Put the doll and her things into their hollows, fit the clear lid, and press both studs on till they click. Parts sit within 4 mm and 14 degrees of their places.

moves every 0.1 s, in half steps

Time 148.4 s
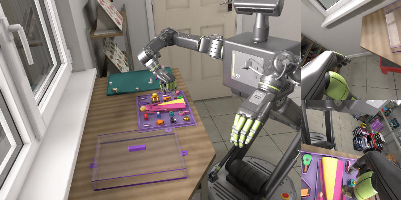C529 R506666555497600492587499451017t515525624i515569625m507544574r490540566l479539560e516617631 L560632415500600500583500556096t515512623i521394624m504394625r487393622l472396602e648613409

R480502561497558503500
R481502561497558503500
R481502561497558503500
R481502561497558503500
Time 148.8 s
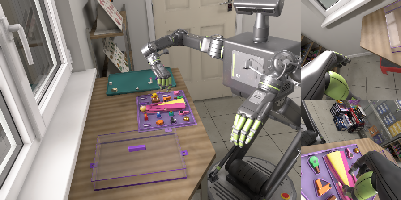C529 R502666568491599492557498418017t515525624i515569625m507544574r490540566l479539560e534625646 L560632416500600500583500556096t515512623i521394624m504394625r487393622l472396602e648613409

R483504562499558504500e583540541
R483504562499558504500e582544532
R484502560498558506500e580534525
R487502559501556504500e579522522
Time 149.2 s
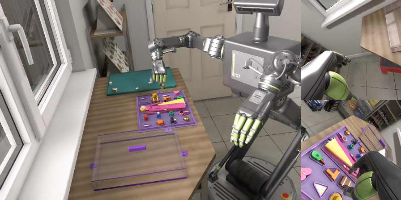C529 R498667582485599495517498401017t515525624i515569625m507544574r490540566l479539560e552633653 L560632416500600500583500556096t515512623i521394624m504394625r487393622l472396602e648613409

R488504561501558504500e577522515
R486502561501558504500e571522509
R488502561501558504500
R488504561503558505500
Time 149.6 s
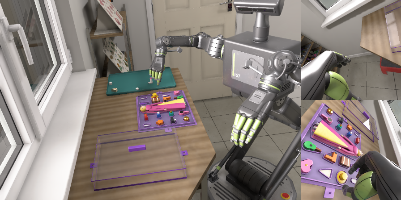C529 R495668596482598503473498404017t515525624i515569625m507544574r490540566l479539560e568637655 L560632416500600500583500556096t515512623i521394624m504394625r487393622l472396602e648613409

R488504561503558503500
R488502559503558503500e552506501
R490502560503558505500e547506497
R492502561503558503500e543502498
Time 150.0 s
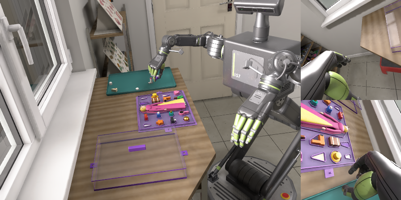C529 R493669610483598512434498425017t515525624i515569625m507544574r490540566l479539560e580638655 L560632416500600500583500556096t515512623i521394624m504394625r487393622l472396602e648613409

R492504561503558503500e535498497
R492504561506558502500e526498498
R494504561506558502500e520500498
R494502561506560502500
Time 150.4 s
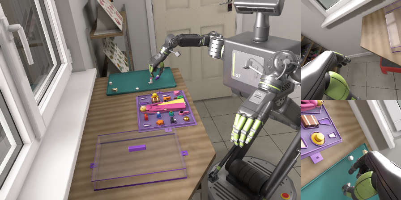C529 R492670626490597522406498465017t515525624i515569625m507544574r490540566l479539560e586638655 L560632416500600500583500556096t515512623i521394624m504394625r487393622l472396602e648613409

R496504562504558501500
R496504562504558501500e496502499
R496504562506560500500e487502502
R496502562506558500500e480500502
